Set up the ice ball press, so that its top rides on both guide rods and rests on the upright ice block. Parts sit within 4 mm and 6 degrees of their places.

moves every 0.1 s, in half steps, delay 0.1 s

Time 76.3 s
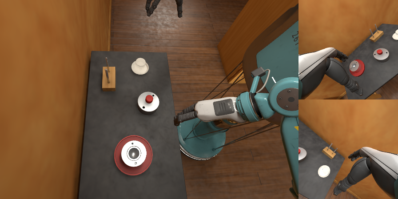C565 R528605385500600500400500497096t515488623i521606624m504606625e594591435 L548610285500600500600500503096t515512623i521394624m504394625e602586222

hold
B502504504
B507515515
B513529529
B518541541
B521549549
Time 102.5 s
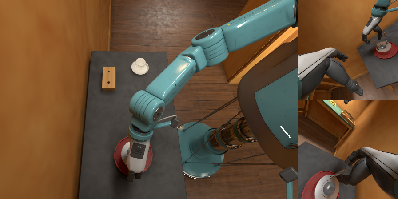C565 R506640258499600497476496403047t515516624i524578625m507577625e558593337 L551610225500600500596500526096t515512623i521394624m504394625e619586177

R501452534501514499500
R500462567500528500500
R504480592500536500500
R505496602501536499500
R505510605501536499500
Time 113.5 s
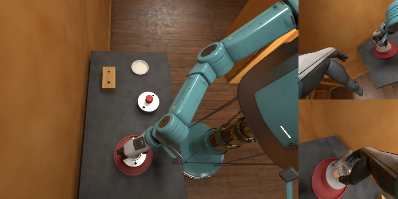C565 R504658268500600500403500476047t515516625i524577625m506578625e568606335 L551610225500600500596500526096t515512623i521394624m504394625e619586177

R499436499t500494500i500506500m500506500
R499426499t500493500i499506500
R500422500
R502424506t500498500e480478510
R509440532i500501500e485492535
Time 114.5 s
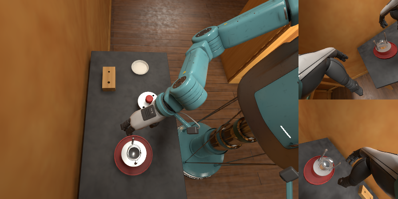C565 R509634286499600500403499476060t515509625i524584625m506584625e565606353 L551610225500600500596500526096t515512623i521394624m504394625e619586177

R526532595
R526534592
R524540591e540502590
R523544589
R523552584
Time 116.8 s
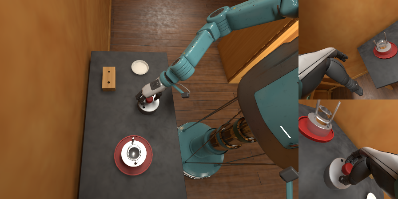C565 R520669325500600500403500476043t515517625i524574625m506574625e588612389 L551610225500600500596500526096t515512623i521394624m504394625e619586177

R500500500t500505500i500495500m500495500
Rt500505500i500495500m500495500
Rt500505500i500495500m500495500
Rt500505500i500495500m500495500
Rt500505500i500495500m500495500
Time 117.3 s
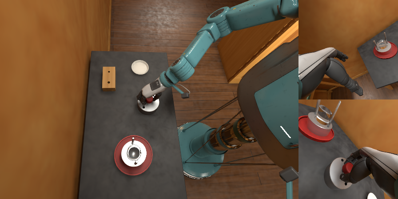C565 R520669325500600500403500476028t515523625i524566626m506566626e588613389 L551610225500600500596500526096t515512623i521394624m504394625e619586177

Rt500506500i500494500m500495500
Rt500500499i500499500m500495500
Rt500508498i499496499m500497499
Rt501521494i498490497m500492496
Rt503534488i497483494m500487493
Rt504537485i497481493m499485493
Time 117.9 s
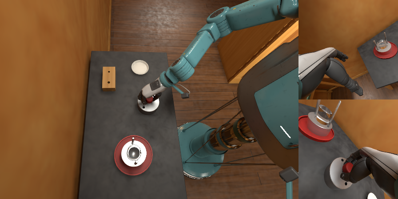C565 R520669325500600500403500476021t515526624i524563626m506561625e588613389 L551610225500600500596500527096t515512623i521394624m504394625e619586177

R499490501i497481492m499485492
R499480501m499485492
R497466500500500500500i497480492
R499452496500498500500
R498424491500488500500
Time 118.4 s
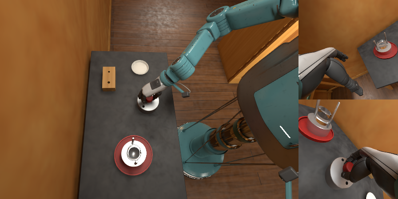C565 R520667325500600500403500476017t515529624i523563625m506560625e588612390 L551611225500600500596500526096t515512623i521394624m504394625e619586177

R495402486497476500500e465462523
R492396473497470500500e457458514
R490400458497468500500e451466496
R485406441499468501500e445474474
R481414431500468500500e442478458
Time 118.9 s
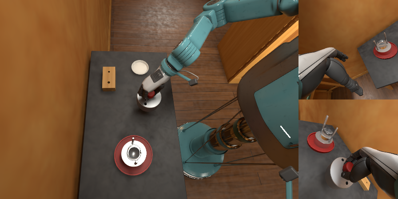C565 R518645320501600499410500457017t515529624i524563625m506560625e579604392 L551610225500600500596500526096t515512623i521394624m504394625e619586177

R479424422499470499500e441480445
R477432416497470500500e443480439
R477442411497468500500e446478430
R476448409497468500500e449476425
R476458406497468500500e454474418
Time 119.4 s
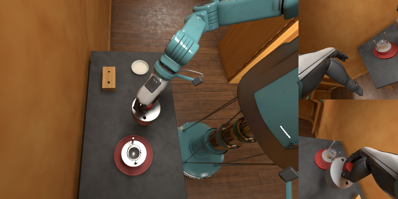C565 R513628299502600498426500433017t515529624i524563625m506560625e564599377 L551610225500600500596500527096t515512623i521394624m504394625e619586177

R473466403499470501500e458472414
R473476403499470501500e466468410
R474486408497472500500e474470411
R483502430497480500500e487480431
R490514455499488501500e496490456
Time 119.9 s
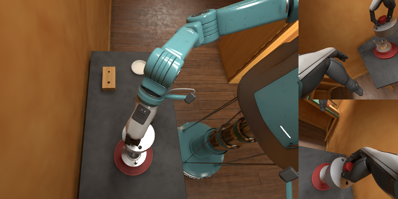C565 R506622274503600498447500415017t515529624i524563625m506560625e555592354 L551610225500600500596500527096t515512623i521394624m504394625e619586177

R494510481e498498480
R499500496e499500496
Re499500501
hold
hold
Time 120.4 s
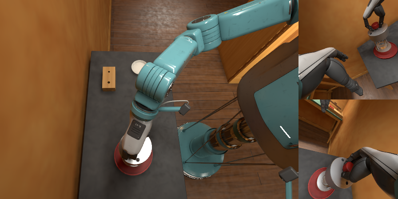C565 R504624268503600498452499412017t515529624i524563625m506560625e554591348 L551611225500600500596500526096t515512623i521394624m504394625e619586177

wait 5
R503492500
hold
hold
hold
R500494500501500499500
R500498497504502499500
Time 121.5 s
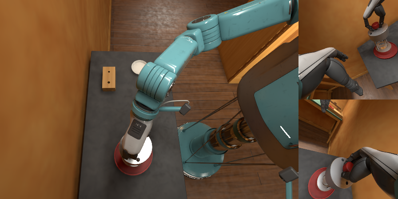C565 R505624268503600498452499413017t515529624i524563625m506560625e554591348 L551611225500600500596500527096t515512623i521394624m504394625e619586177

R500500497
R500504497
R500504500
R503506500
R501504501
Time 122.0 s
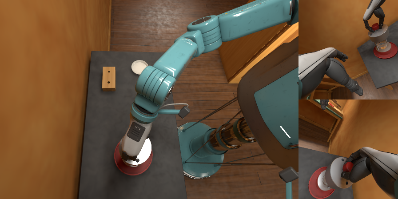C565 R504626268504600500451501413017t515529624i524563625m506560625e554591347 L551611225500600500596500527096t515512623i521394624m504394625e619586177

R500504500
R500500500
hold
hold
hold
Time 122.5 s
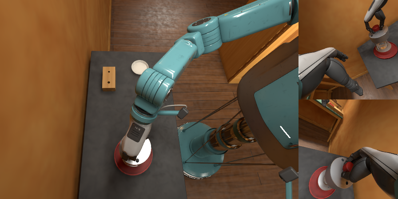C565 R504629268504600499451501413017t515529624i524563625m506560625e555592347 L551611225500600500596500526096t515512623i521394624m504394625e619586177

R501512499
R501532499
R501544499
R500540500501498501500
R501534501
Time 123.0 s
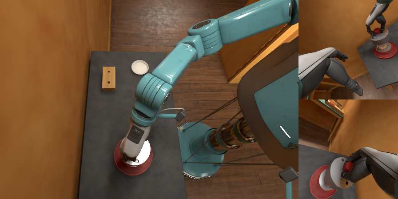C565 R504635268504600499451501413017t515529624i524563625m506560625e556594346 L551611225500600500596500527096t515512623i521394624m504394625e619586177

R501524501
R500514500
R500508500
R501500499
hold
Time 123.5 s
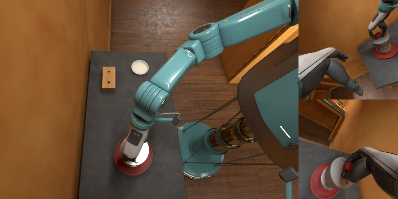C565 R504643268503600500451502413017t515529624i524563625m506560625e558596345 L551611225500600500596500526096t515512623i521394624m504394625e619586177

hold
hold
R500502500t504526490i498485495m499489495
R500502500500498500500t501509498i499495499m500496499
R501502501t500499500i500501500m500501500
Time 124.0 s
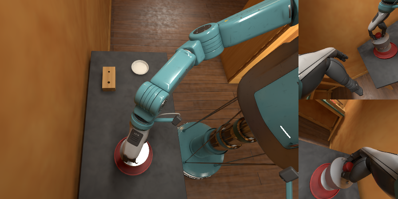C565 R504643268503600500452501413017t515529624i524562625m506560625e558596345 L551610225500600500596500526096t515512623i521394624m504394625e619586177

R501502501501502499500t500499500i500502500
Rt500499500i500502500m500502500
R501496501t500499500i500503500m500503500
R500474500t500495499i500506500m500508500
R501446501t500490500i500513500m501515500
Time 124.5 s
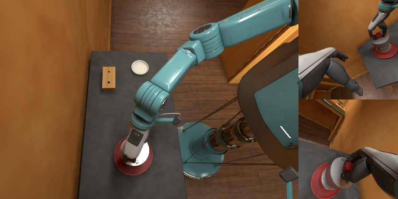C565 R505642268504600501451502413024t515526624i524566625m506564625e558596345 L551611225500600500596500527096t515512623i521394624m504394625e619586177

R512418508t500489500i499516500m501517499
R530416522i500509500m501511500
R552430537t500497500i500502500m500503500
R568452549e506506570
R565472546i500498500
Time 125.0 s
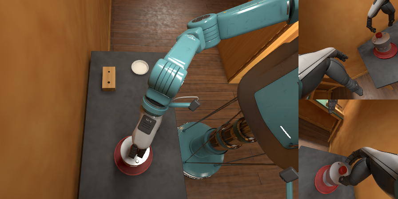C565 R512623273503600500451501413051t515514624i524580625m507580625e556594353 L551611225500600500596500526096t515512623i521394624m504394625e619586177

R549484534m500499500
R526494517
hold
R501502501
hold
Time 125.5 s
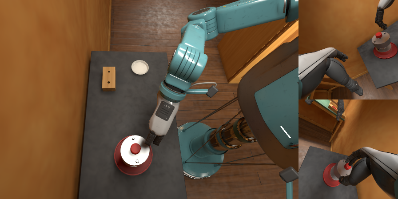C565 R521620279503600500451502413049t515515624i524578625m507579625e558595363 L551611225500600500596500527096t515512623i521394624m504394625e619586177

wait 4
R499500499
R497500500
hold
hold
hold
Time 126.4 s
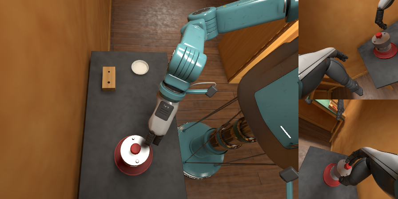C565 R520620279503600500451502413049t515515624i524578625m507579625e557595363 L551610225500600500596500526096t515512623i521394624m504394625e619586177

hold
hold
hold
hold
hold
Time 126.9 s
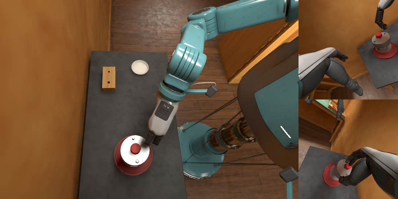C565 R520620279503600500451502413049t515515624i524578625m507579625e557595363 L551610225500600500596500526096t515512623i521394624m504394625e619586177

hold
hold
hold
hold
hold
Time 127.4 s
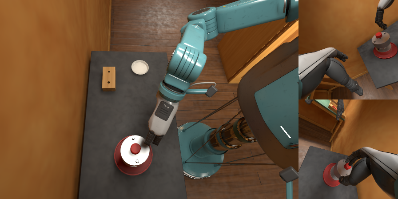C565 R520620279503600500451502413049t515515624i524578625m507579625e557595363 L551610225500600500596500526096t515512623i521394624m504394625e619586177

done
